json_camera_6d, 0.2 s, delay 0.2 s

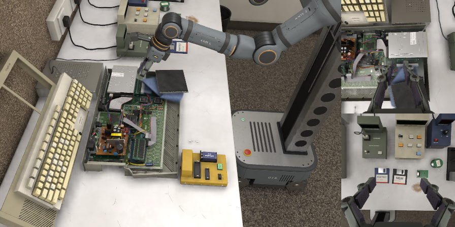R 32 -526 1395, -38 59 71, 5 -75 65, 106. L -107 -152 1167, -48 56 67, 4 -75 66, 26. Camera 926, 4 -65 -76
{"right": {"position": [0.032, -0.526, 1.395], "rotation": [-0.922, -0.284, -0.262, 0.046, -0.754, 0.655], "gripper": 0.106}, "left": {"position": [-0.107, -0.152, 1.167], "rotation": [-0.875, -0.347, -0.338, 0.044, -0.752, 0.658], "gripper": 0.026}}

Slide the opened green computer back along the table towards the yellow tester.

{"right": {"position": [0.032, -0.526, 1.395], "rotation": [-0.922, -0.284, -0.262, 0.045, -0.753, 0.656], "gripper": 0.106}, "left": {"position": [-0.099, -0.206, 1.252], "rotation": [-0.906, -0.305, -0.292, 0.042, -0.754, 0.655], "gripper": 0.026}}
